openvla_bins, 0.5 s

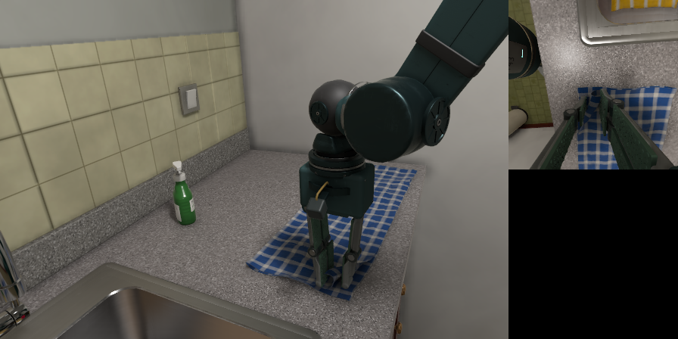R 151 187 642, 8 93 36, -83 -14 54, 30. Camera 454, -8 -93 -36

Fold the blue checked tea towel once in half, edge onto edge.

151 134 114 128 128 128 46
